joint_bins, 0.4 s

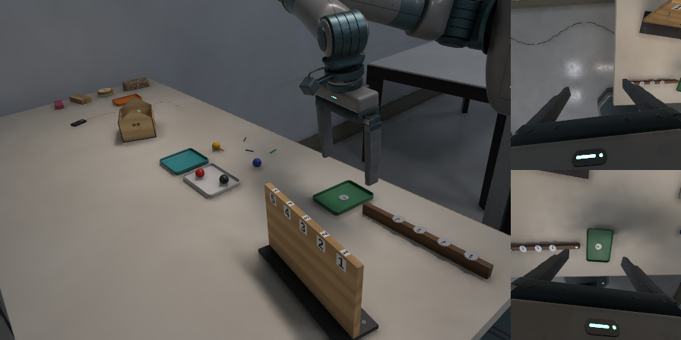R joints 113 39 -112 103 -69 80 -106, 581 -207 91, -8 2 -100, -27 -96 0, 128. L joints 112 30 -97 76 107 -98 46, 690 214 212, 0 0 -100, 0 -100 0, 128. Torso joints 561. Camera 1193 217 499, -57 -66 -49, -73 68 -8

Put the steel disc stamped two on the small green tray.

131 128 130 126 131 132 127 255 128 128 128 128 128 128 128 255 128
